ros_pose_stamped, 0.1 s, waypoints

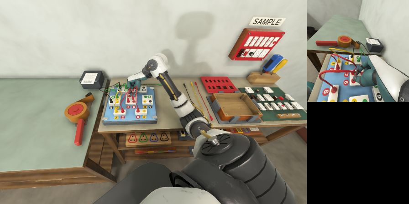R 498 -256 110, -20 32 -93, 86 52 0, 0, tips 15 40 125, 16 56 126, 7 44 66, -10 42 59, -22 40 53. Base. Head -38 46. Camera 95 -54 578, 48 -42 -77, -61 -79 5
pose: {position: {x: 0.4977, y: -0.2564, z: 0.1101}, orientation: {x: -0.482, y: -0.855, z: -0.092, w: 0.167}}
gripper: {position: 0.0000}
thumb: {thumb_x: 0.0148, thumb_y: 0.0396, thumb_z: 0.1249}
index: {index_x: 0.0162, index_y: 0.0556, index_z: 0.1260}
middle: {middle_x: 0.0068, middle_y: 0.0440, middle_z: 0.0658}
ring: {ring_x: -0.0104, ring_y: 0.0419, ring_z: 0.0587}
little: {little_x: -0.0217, little_y: 0.0404, little_z: 0.0531}
base: {forward: 0.0000, left: 0.0000, turn_left: 0.000}
head: {pan: -0.662, tilt: 0.806}

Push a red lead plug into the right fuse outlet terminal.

pose: {position: {x: 0.4978, y: -0.2564, z: 0.1101}, orientation: {x: -0.482, y: -0.855, z: -0.093, w: 0.167}}
thumb: {thumb_x: 0.0158, thumb_y: 0.0486, thumb_z: 0.1220}
index: {index_x: 0.0175, index_y: 0.0476, index_z: 0.1234}
middle: {middle_x: 0.0067, middle_y: 0.0440, middle_z: 0.0663}
ring: {ring_x: -0.0100, ring_y: 0.0416, ring_z: 0.0591}
little: {little_x: -0.0213, little_y: 0.0404, little_z: 0.0538}
base: {forward: -0.0002, left: -0.0001, turn_left: 0.000}
head: {pan: -0.659, tilt: 0.806}
